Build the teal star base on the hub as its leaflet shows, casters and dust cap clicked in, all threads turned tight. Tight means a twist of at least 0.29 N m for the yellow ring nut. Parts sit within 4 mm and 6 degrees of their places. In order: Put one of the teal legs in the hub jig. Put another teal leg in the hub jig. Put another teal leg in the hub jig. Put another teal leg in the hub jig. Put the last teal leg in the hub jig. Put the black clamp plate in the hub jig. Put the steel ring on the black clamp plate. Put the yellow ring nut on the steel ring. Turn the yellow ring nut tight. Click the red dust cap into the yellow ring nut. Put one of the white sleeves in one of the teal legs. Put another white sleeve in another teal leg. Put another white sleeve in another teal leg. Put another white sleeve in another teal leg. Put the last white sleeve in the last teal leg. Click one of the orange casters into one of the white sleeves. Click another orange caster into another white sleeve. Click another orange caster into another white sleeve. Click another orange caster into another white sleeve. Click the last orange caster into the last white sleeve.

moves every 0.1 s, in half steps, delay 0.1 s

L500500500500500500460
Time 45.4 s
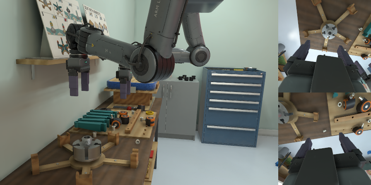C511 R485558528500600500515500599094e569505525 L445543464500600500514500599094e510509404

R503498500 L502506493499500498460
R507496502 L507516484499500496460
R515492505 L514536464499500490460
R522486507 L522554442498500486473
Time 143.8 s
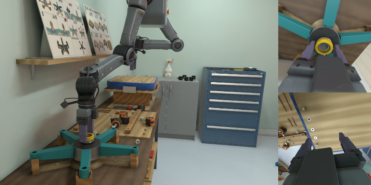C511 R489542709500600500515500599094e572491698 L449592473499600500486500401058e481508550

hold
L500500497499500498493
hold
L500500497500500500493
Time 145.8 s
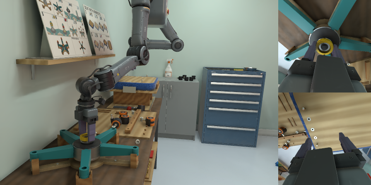C511 R489542709500600500515500599094e572491698 L449593474500600500438500579054e500508539

L499500498500608500500
L499500498500610500500
L499500498500610500500
L499500498500608500500
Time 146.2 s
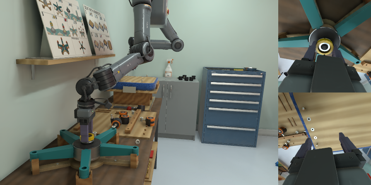C511 R489542709500600500515500599094e572491698 L449593473500600500516500599054e505505528

L499500498500608500500
L499500498500610500500
L499502498500610500500
L499502498500608500500e505468456
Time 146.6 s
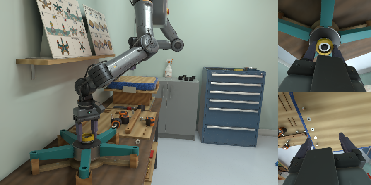C511 R489542709500600500515500599094e572491698 L449593473500600500583500555054e508498516

L500502500500604500500
L500502500500596500500
L500502500500578500500
L500502500500552500500
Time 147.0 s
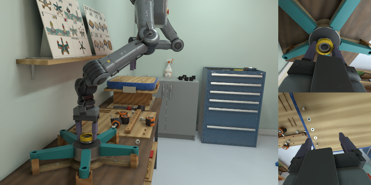C511 R489542709500600500515500599094e572491698 L449593473500600500598500481054e509490506

L500500500500530500500
hold
L500500500500504500500
hold
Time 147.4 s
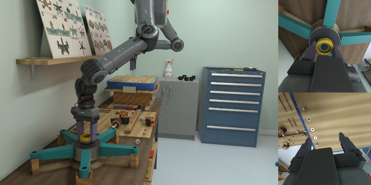C511 R489542709500600500515500599094e572491698 L449593473500600500590500456054e508488503

hold
L500500500500500500511
hold
hold
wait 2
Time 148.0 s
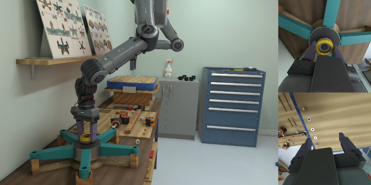C511 R489542709500600500515500599094e572491698 L449593473500600500590500456055e508488503

hold
L500500500500492500500
L500500500500480500500e503512513
L500500500500456500500
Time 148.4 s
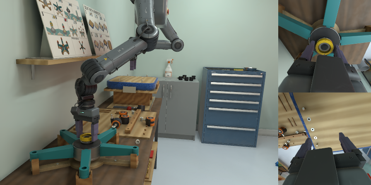C511 R489542709500600500515500599094e572491698 L449593473500600500591500458065e508488503

L500500500500428500500
L500500500500408500500
L498500501500396500500e499534545
L500500500500392500500
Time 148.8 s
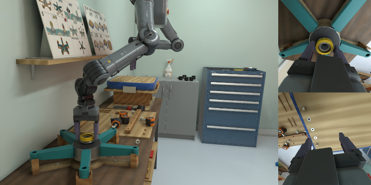C511 R489542709500600500515500599094e572491698 L449592473500600500600500507065e509493509

L500500500500390500500
L499500498500388500500e490534556
L498500501500388500500
L500502503499390498500
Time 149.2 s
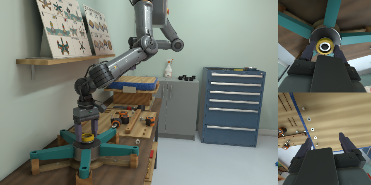C511 R489542708500600500515500599094e572491698 L449592473500600500560500580065e507500520

L499500498499390498500
L499500498500390500500
L500500500500390500500
L500500500499390498500
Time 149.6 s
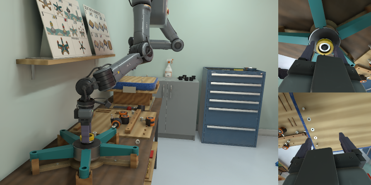C511 R489542709500600500515500599094e572491698 L449592473500600501479499598065e503506532

L500500500499390498500
L500500500498390501500
L499500498498390501500
L499500498500390500500
